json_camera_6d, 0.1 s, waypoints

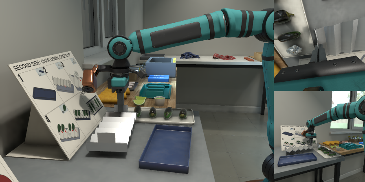R -58 64 994, 1 97 24, -10 24 -97, 3. Camera 359, -1 -97 -23
{"arm": {"position": [-0.058, 0.064, 0.994], "rotation": [0.995, 0.016, -0.095, -0.096, 0.240, -0.966], "gripper": 0.003}}

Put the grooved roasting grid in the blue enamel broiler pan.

{"arm": {"position": [-0.006, 0.044, 0.967], "rotation": [0.995, 0.019, -0.102, -0.104, 0.229, -0.968], "gripper": 0.000}}
